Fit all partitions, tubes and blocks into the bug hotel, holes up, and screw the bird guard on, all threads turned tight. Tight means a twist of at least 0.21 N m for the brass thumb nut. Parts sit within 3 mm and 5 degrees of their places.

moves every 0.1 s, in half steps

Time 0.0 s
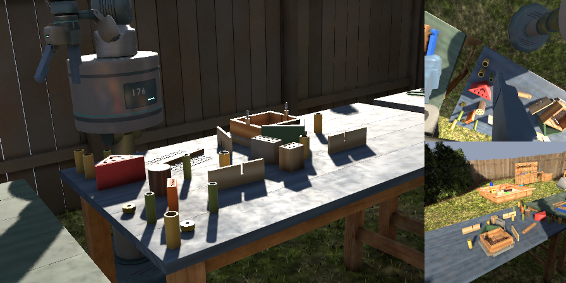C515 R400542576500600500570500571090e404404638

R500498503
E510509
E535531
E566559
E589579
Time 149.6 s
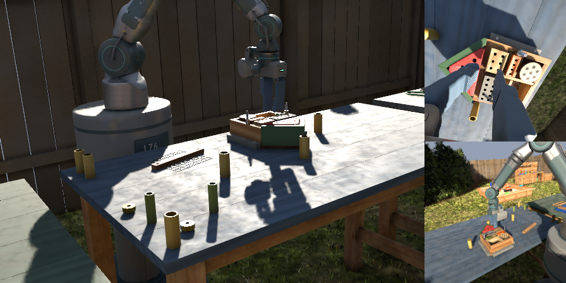C515 R540577612498600503445496583033e475446632

R451494375
R450496374
R448498373496500499500
R449498372
R451496373
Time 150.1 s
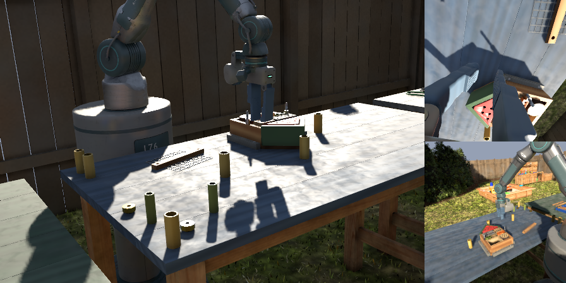C515 R527576580499600502445497583033e470446618

R452498371
R451498373
R451498373
R451498373496500499500
R451498373
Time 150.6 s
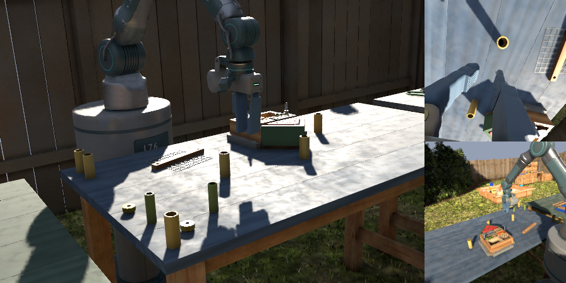C515 R515576548499600502445498583033e465450602

R451498373
R451498373
R452500374
R453498374
R453498374
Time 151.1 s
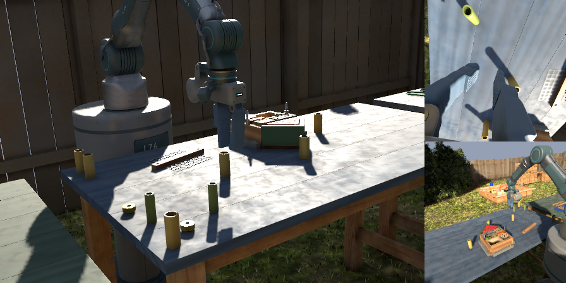C515 R503576515500600502445498583033e461460585

R455500378
R461502394
R467504413496500499500
R476504436
R483504454
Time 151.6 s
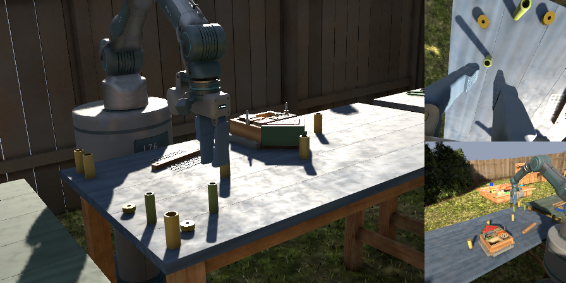C515 R494578492500600501445499583033e457473571

R491508474
R495510489
R499510497
R500506500
hold
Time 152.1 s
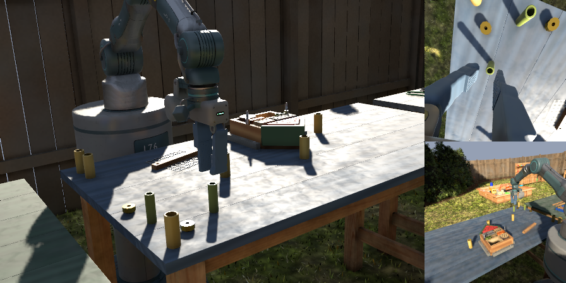C515 R493581489500600500445500583033e457477569

hold
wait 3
R501498506
R503498507
hold
hold
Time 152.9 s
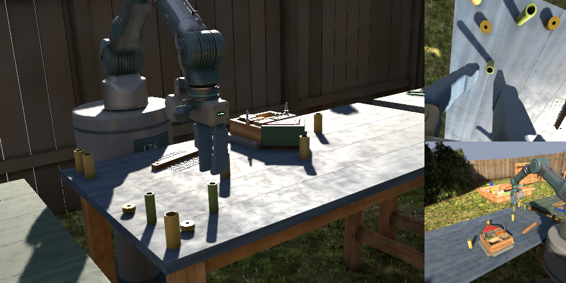C515 R494581489500600500445500583033e457477569

hold
R501510503
R501524503
R501538503
R501540503
